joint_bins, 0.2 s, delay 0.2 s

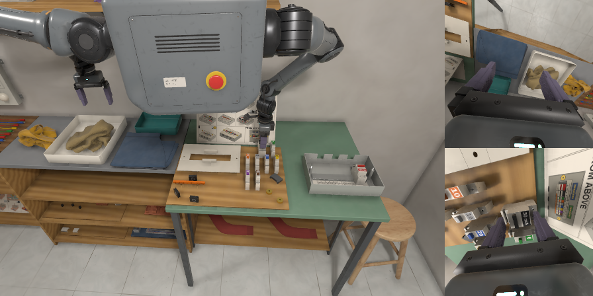R joints 67 40 -123 89 -41 -17 -127, 375 -267 86, 0 0 -100, 99 -11 0, 58. L joints -13 103 -5 128 -69 -1 129, 310 436 378, 0 0 -100, 0 100 0, 94. Torso joints 743. Base. Camera -668 -65 926, 77 0 -64, -2 -100 -3

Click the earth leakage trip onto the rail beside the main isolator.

126 127 128 125 129 128 127 159 128 128 128 128 128 128 128 255 128 128 128 128
